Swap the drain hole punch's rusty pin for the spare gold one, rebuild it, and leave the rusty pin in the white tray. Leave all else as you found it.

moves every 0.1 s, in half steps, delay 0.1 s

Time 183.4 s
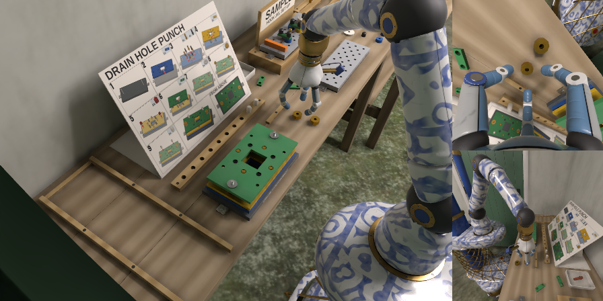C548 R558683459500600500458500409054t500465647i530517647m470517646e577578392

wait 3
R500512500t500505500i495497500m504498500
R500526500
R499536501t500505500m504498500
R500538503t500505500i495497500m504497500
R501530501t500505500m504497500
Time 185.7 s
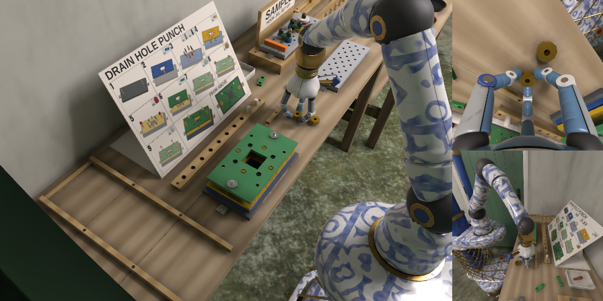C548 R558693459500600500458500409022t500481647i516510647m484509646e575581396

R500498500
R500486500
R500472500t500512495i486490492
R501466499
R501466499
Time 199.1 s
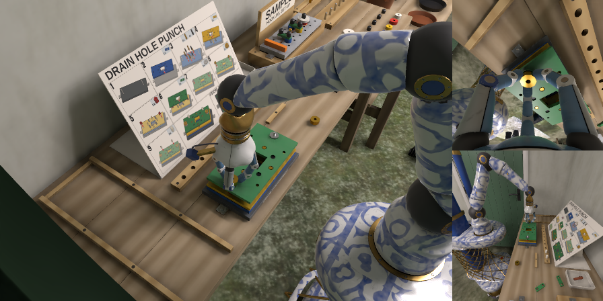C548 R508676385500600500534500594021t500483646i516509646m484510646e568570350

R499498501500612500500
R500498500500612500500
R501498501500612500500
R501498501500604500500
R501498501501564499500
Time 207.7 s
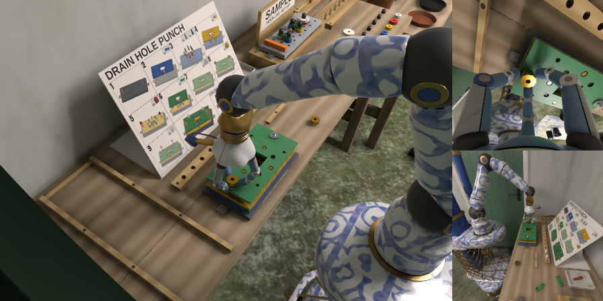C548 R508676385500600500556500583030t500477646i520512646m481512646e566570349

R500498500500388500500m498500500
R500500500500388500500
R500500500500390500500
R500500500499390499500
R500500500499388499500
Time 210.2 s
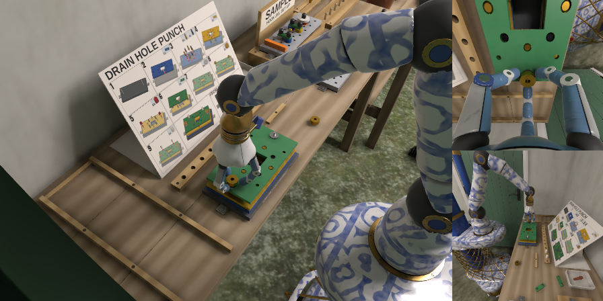C548 R508676385500600500540500408030t500477646i520512646m480511646e573569363

R500500500500502500500t500499500i497498500m504498500
R500500500500510500500i497498501m504498500
R501500501500550500500i499500501m499500500
R501500501500590500500t500507498i494497497m507496496
R500500500500608500500t500513495i486492492m515491492
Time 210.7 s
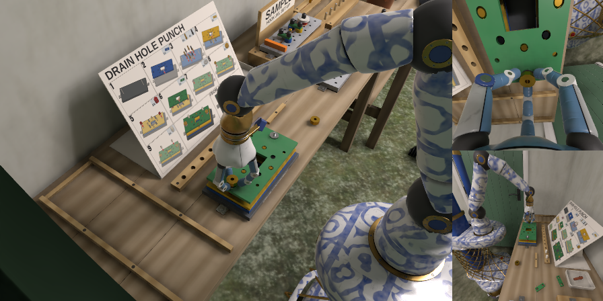C548 R508676385500600500523500403025t500478646i518510647m483510647e572569363

R500500500500612500500t500517493i480489488m521487488
R500498500500612500500i482490489m519487488e493500482
R500498500500612500500
R500498500500612500500m517486488
R501498501500612500500m517486489
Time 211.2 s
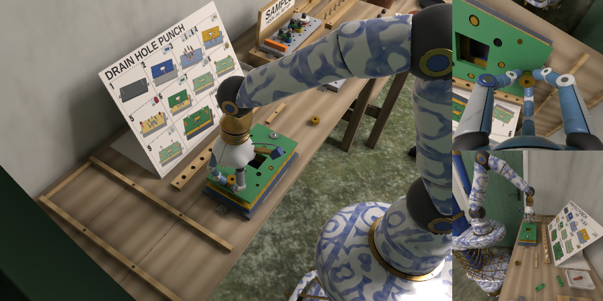C548 R508677385500600500427500432020t500481646i516509646m486511646e571569359

R501498501500614500500
R501498501499612501500
R503498500499612501500
R501498499500612500500
R501498499500612500500
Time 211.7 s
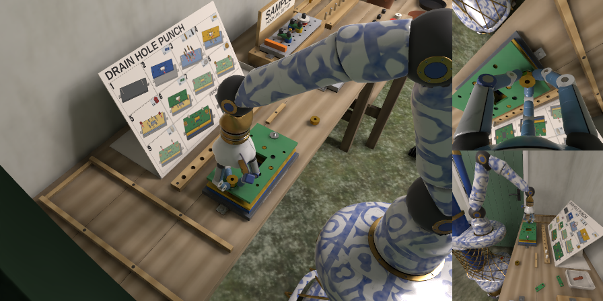C548 R508677385500600500406500533020t500481646i516509646m486511646e570569356

R501498499500612500500i483491490m516485489
R501498499500610500500
R501498499500612500500e493502479
R501498499500612500500
R501498499500610500500
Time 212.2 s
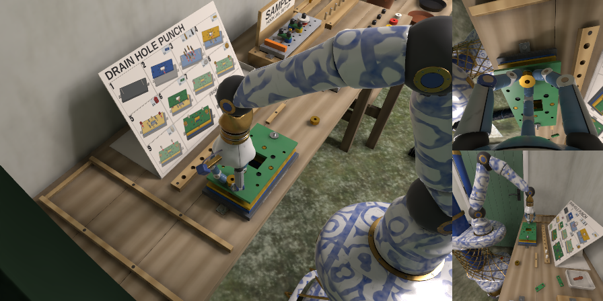C548 R508677385500600500485500599020t500481646i516509646m486511646e568569352

R501498499501612501500
R500498497501612501500
R500498497500612500500
R500498497500612500500
R500498497500612500500e488508472
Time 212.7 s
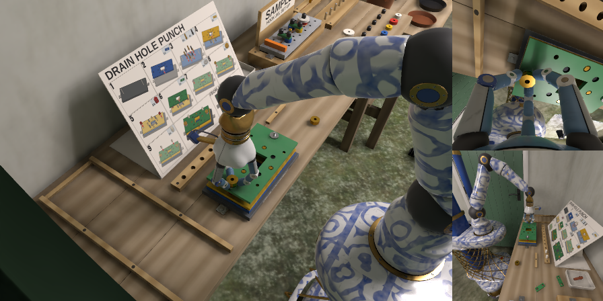C548 R508677385500600500580500560020t500481646i516509646m486511646e566570347

R499498499500604500500t500515493m516484489
R499498499500564500500
hold
hold
hold
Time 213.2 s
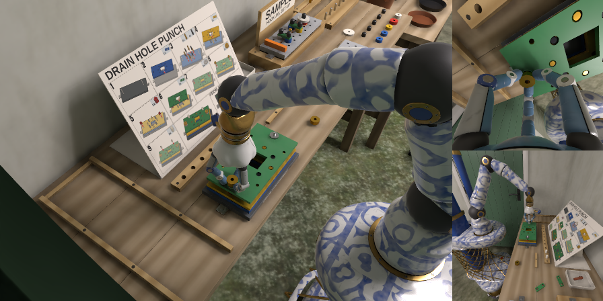C548 R508677385500600500600500493020t500481646i516509646m485511646e563572342

Rt500508497i491495496m509492495
R499496499t500499500i499500500m501500500
Ri501500500m499500500
R499498499500490500500t500498500i501501500m499500500
R499498499500448500500i501501499m498500499
R500500500500406500500t500497500i501501499m497501500
R500500500500388500500t500498500i501499499m498501500
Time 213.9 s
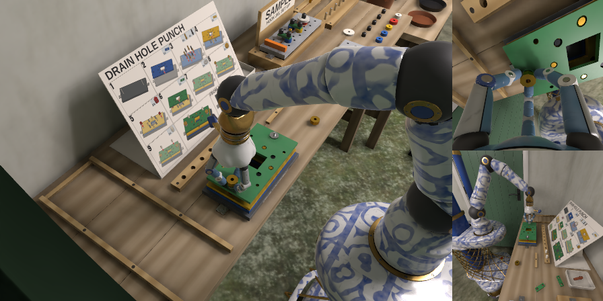C548 R508677385500600500599500510026t500479646i518512647m484512647e564571343

R500500500500384500500
R500498500500384500500i502500500m498501500
R501498501500384500500
R500500500500386500500t500499500
R500500500500386500500m498500500
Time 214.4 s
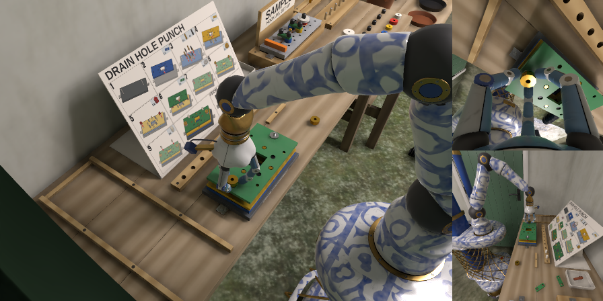C548 R508676385500600500536500593030t500477646i520511646m481513646e567570350

R500500500500384500500
R501500501500384500500t500499500i501501500
R501500501500386500500
R500498500499386499500i501501501
R500498500499384499500
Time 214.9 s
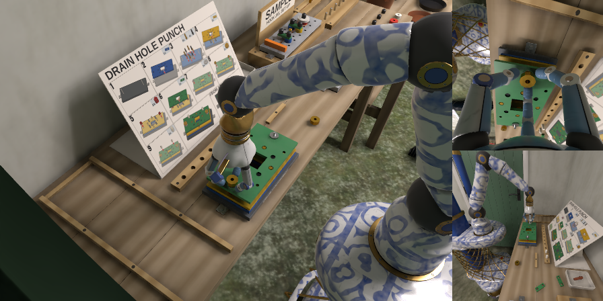C548 R508677385500600500433499574033t500476646i521512646m479513646e569569355

R500500500500384500500e501500507
R500500500500384500500
R499500499500386500500
R501500501500386500500
R501500501500384500500
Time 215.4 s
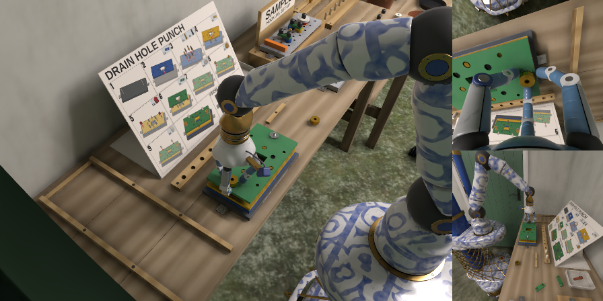C548 R508676385500600500404500473033t500476646i522513647m479513646e570569358

R500500500500384500500
R500500500500384500500
R500498500500384500500
R500498500500384500500
R500500500500384500500
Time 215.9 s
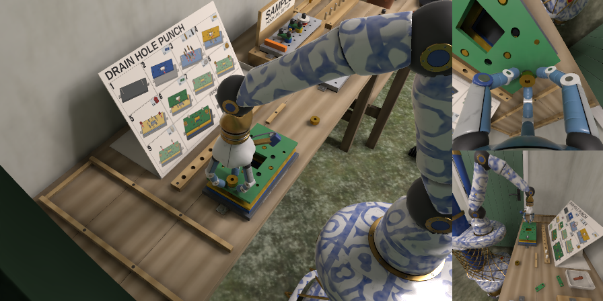C548 R508676385500600500482500402033t500476646i522513647m479513646e572569362

R500500500501394501500
R500500500501436501500
R501500501500478500500
R500500500
hold
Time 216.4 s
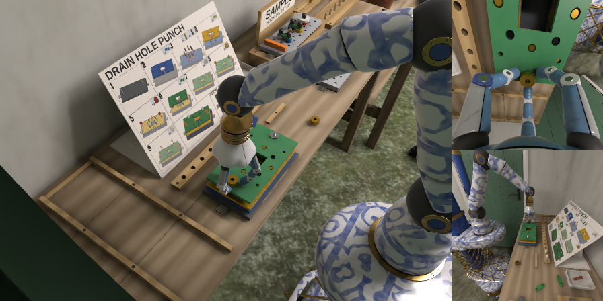C548 R508677385500600500553500415033t500476646i522513647m479513646e573569364

Rt500502500i497498500m502498500
Rt500504500i495497500m504497500
hold
Rt500504501i495497500m504497500
R500498500500502500500t500504501i495497500m504497500
Rt500504500i499500499m500499500
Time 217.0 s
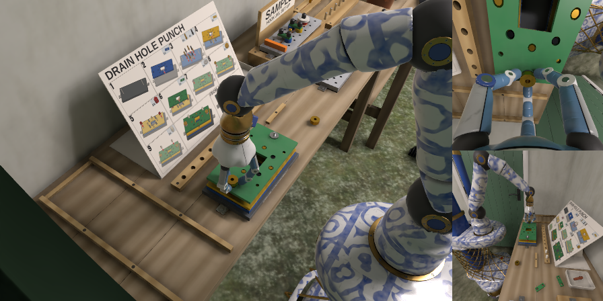C548 R508677385500600500553500415025t500479646i518510647m482510647e573569364

R500500500500510500500t500505497i492495496m508496496
R500500500500550500500t500511494i484491491m515491492
R500500500500590500500t500515491i478487486m521488487
R501498501500608500500t500515492i478489487m519489488
R501498501500612500500e494500480
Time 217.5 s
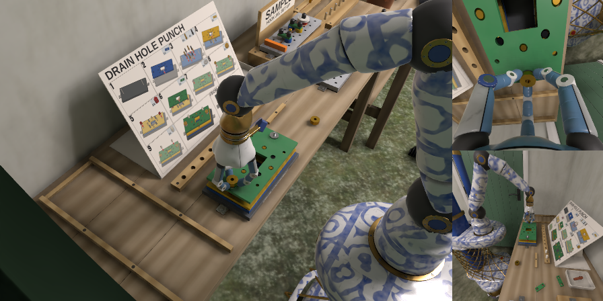C548 R508677385500600500518500402021t500481646i517509647m484509646e572569363

R501498499500612500500m519490489
R501498499500612500500t500514493
R500498500500610500500
R501498499500612500500
R501498499500612500500
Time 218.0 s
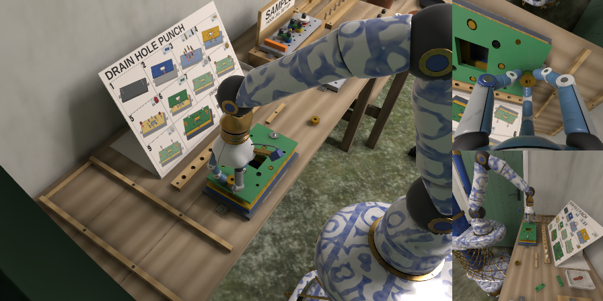C548 R508677385500600500422500437021t500482646i516509646m484508646e571569359

R500498500500612500500
R500498500500612500500
R501498499500610500500
R499498499500612500500
R499498499500612500500
